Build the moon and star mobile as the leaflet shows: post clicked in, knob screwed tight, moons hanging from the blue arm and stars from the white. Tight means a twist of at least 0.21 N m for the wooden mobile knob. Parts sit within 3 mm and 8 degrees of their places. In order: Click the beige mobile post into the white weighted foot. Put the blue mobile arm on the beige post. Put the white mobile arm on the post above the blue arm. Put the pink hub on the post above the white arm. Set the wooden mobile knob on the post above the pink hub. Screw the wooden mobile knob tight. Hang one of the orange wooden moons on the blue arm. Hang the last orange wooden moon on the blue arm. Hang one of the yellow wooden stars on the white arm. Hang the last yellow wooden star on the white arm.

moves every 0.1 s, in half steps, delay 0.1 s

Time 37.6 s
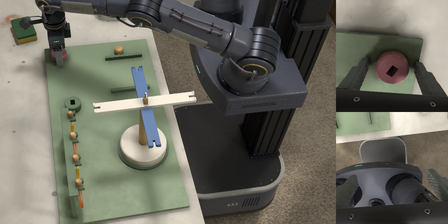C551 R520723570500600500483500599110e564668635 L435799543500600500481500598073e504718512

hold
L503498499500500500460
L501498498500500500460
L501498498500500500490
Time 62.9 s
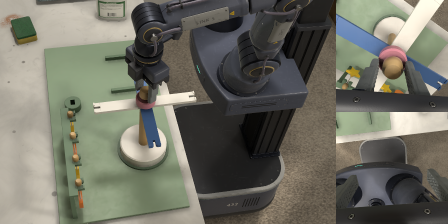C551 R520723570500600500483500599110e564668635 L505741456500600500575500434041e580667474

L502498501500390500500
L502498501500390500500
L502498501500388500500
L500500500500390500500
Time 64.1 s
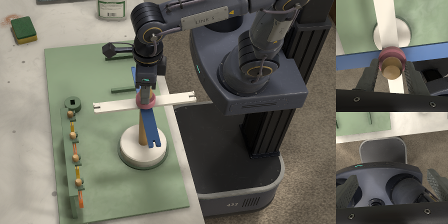C551 R520723570500600500483500599110e564668634 L504740456500600500483500598041e579667475

L502498501500396500500
L502498501500392500500
L502498501500388500500
L502498501500388500500
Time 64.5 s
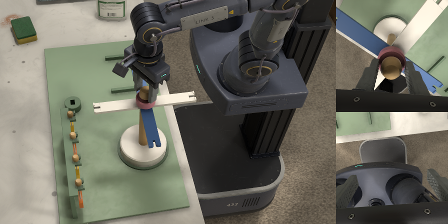C551 R520723570500600500483500599110e564668634 L504740456500600500418500557041e579667475

L502498501499388502500
L502500501499388502500
L503500502500388500500
L502498501500390500500
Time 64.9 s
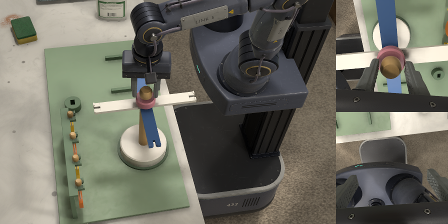C551 R520723570500600500483500599110e564668634 L504741456500600500402500479041e579667475

L502498501500388500500e498498508
L502498501500390500500
L502498501499388502500
L502498501499388502500
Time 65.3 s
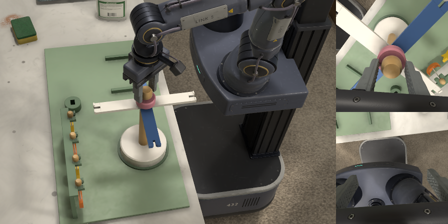C551 R520723570500600500483500599110e564668634 L504740456500600500449500414041e578666476

L502498501500414500500
L502498501500458500500
hold
hold
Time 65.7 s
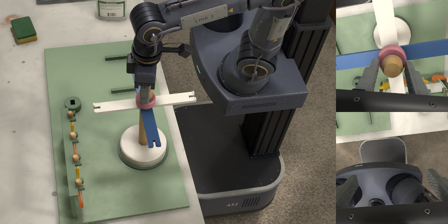C551 R520723570500600500483500599110e564668634 L504740456500600500497500400041e578666477

hold
L502500501500502500460
hold
hold
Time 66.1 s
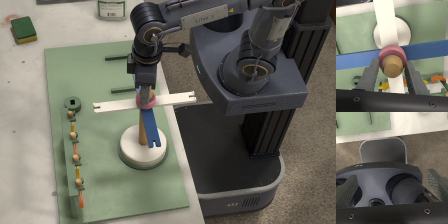C551 R520723570500600500483500599110e564668634 L504741456500600500496500400041e578666476

hold
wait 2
L502498501
hold
L502498501500524500500
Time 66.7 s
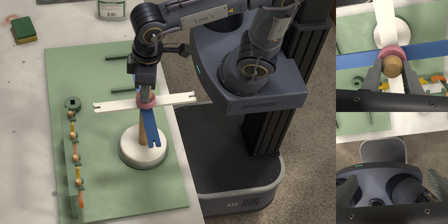C551 R520723570500600500483500599110e564668634 L504741456500600500496500400031e578666477

L502498501500566500500
L502498501500598500500
L502498501500608500500
L502498501500612500500
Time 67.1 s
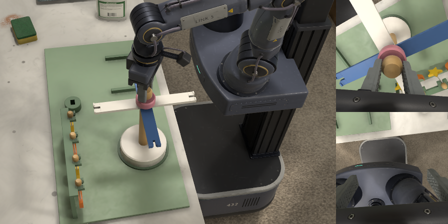C551 R520723570500600500483500599110e564668635 L504741456500600500447500415031e578667476

L502498501500614500500
L501498498500610500500
L501498498500612500500
L500498500500610500500
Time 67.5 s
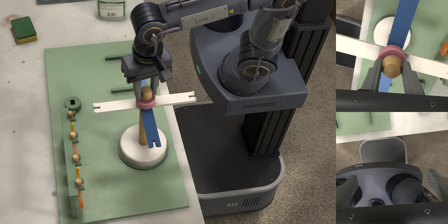C551 R520723570500600500483500599110e564668635 L505741456500600500402500481031e579667476

L500498500500612500500
L500498500500614500500
L500498500500612500500
L500498500500610500500
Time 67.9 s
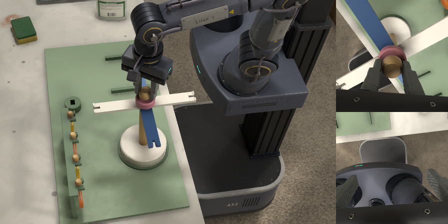C551 R520723570500600500483500599110e564668635 L505741456500600500420500560031e579667475

L500498500500610500500
L498498499500610500500
L497498501500606500500
L499498502500604500500
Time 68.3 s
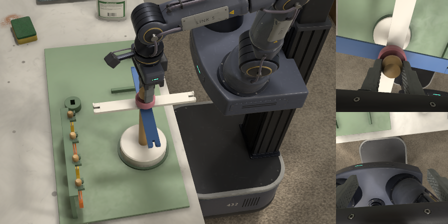C551 R520723570500600500483500599110e564668634 L505741456500600500488500599031e579667475

L499500502499608502500
L499500502499612502500
L499498502500612500500
L498498503500610500500
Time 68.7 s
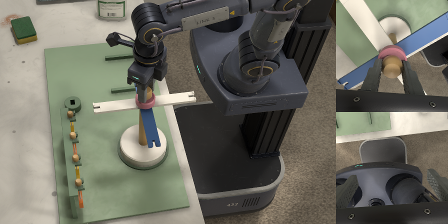C551 R520723570500600500483500599110e564668634 L505741456500600500562500578031e579667474

L498498503500612500500
L498498503500612500500
L501498503500614500500
L501498503502612501500
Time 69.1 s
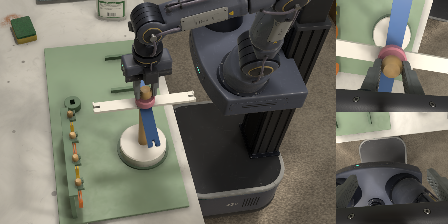C551 R520723570500600500483500599110e564668634 L505741455500600500600500507031e579667474

L500498504500610500500
L500498504500614500500
L501498503500614500500
L501498503500586500500
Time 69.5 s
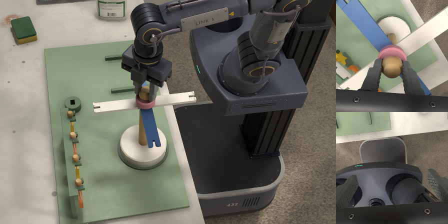C551 R520723570500600500483500599110e564668634 L504741456500600500573500432031e579667473

L501498503500544500500
hold
hold
L502498504500500500515
